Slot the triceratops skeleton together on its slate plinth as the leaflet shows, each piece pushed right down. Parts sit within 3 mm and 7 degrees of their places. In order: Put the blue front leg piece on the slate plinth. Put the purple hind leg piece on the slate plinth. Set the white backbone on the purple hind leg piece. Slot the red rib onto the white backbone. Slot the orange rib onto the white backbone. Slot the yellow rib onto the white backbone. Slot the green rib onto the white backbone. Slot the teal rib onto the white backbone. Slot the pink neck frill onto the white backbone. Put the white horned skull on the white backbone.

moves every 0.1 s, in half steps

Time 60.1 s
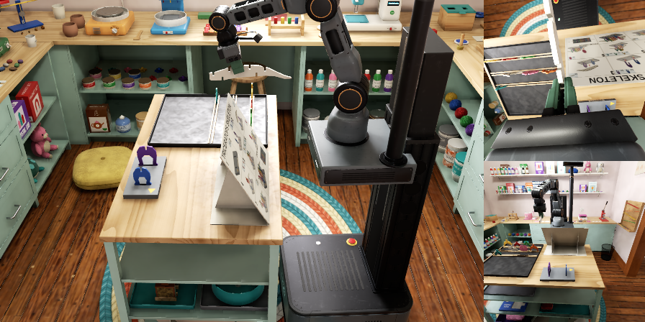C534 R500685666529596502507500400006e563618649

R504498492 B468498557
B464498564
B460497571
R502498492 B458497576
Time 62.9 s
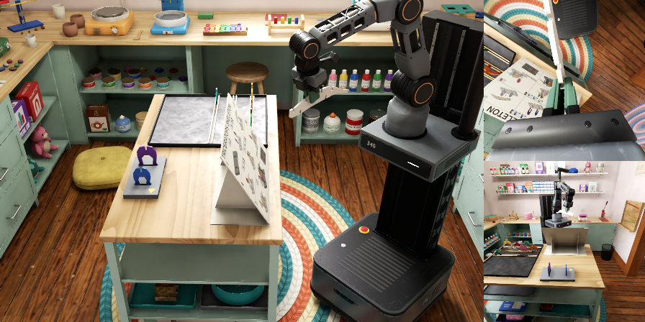C534 R558684612521596519568500427006e620617639

R495506493 B525501536
B534502549
R498504487 B541503558
B548504568
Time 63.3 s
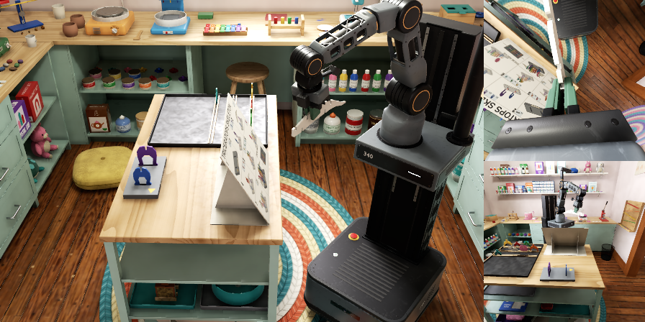C534 R555684585518596523578501437006e613617625

R490500521 B552504570
B557505575
R499504491 B561506580
B564506583
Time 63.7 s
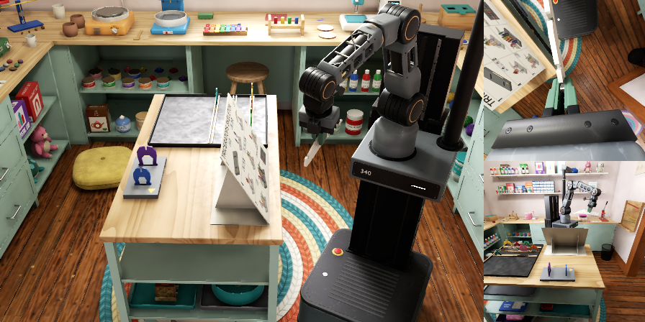C534 R557684547513596525590500456006e606617599

B564506581
B565506581
B565506580
B564506577
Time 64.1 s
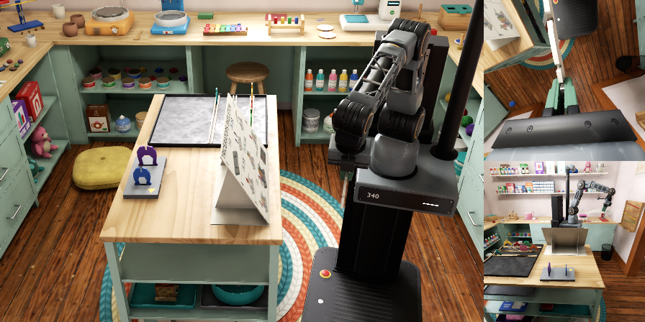C534 R570684506506596528598500479006e604617568

B561506573
B557505567
B550504558
B546504553
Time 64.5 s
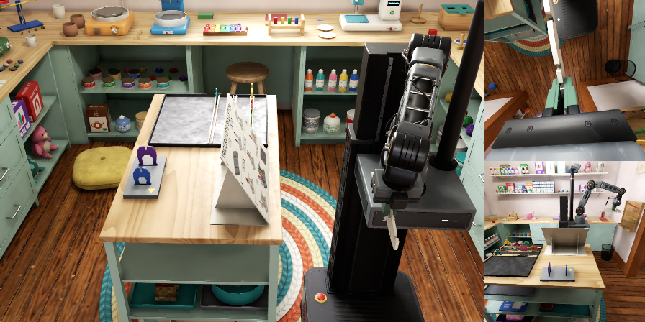C534 R586684477501596528600500497006e609617541

B538503545
R497502502 B532503536
B524502526
R499500506 B515502515
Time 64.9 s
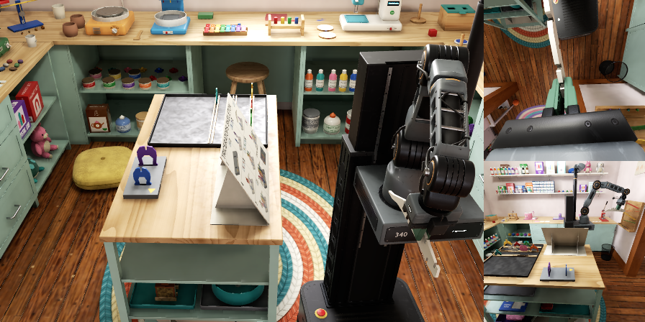C534 R599685457498596529600500510006e615617526

R502496511 B507501505
hold
hold
hold
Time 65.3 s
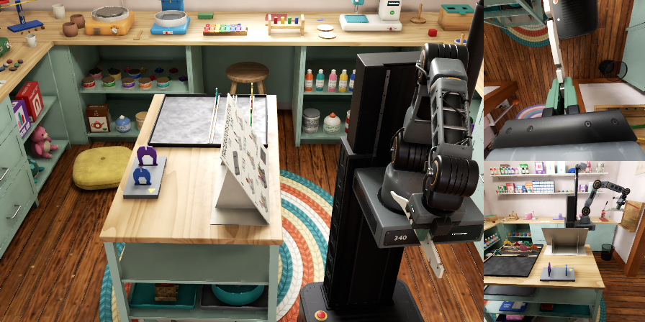C534 R600684457497596528600500510006e617616527

R498502504
hold
hold
hold
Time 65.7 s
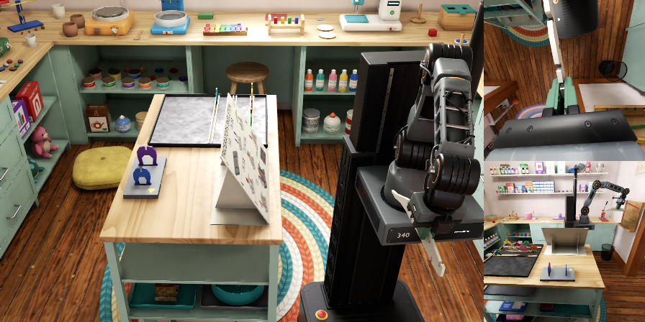C534 R601684458497596528600500510006e616617525

hold
hold
R502500506 B500500500
B502500497
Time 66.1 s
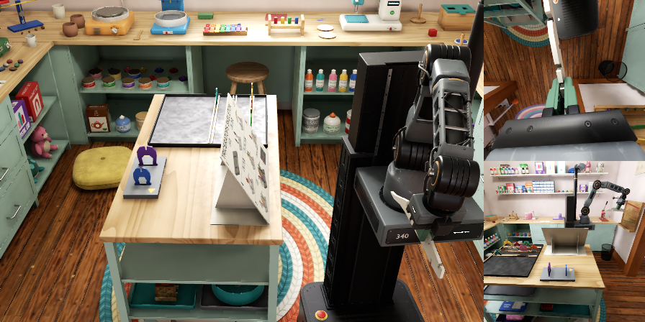C534 R600684457497596528599500510006e616617525

B505500491
B509500483
B513500475
R489504495 B517499466
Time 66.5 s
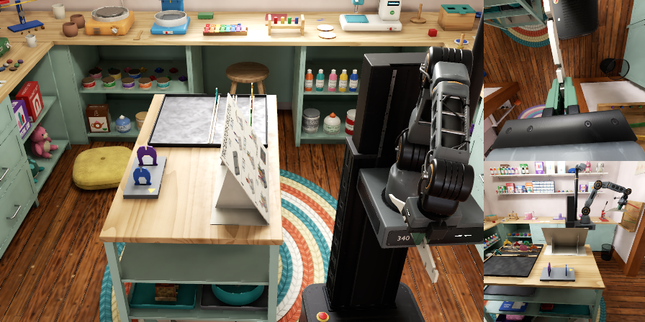C534 R597685454498596529600500507006e614617520

B521499458
R496500501 B524499453
B529498446
B532497438
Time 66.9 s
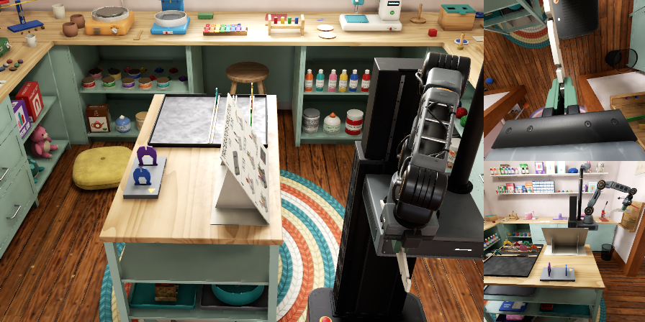C534 R583684447502596528600500494006e610617511

B535497433
R496502501 B538496430
B542496425
B544496422
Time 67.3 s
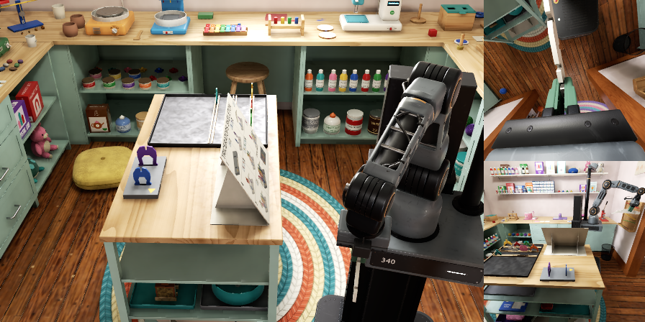C534 R560684440508596527597500474006e599617498

B546495422
R497500502500502500500 B548495417
B550495417
B551495417
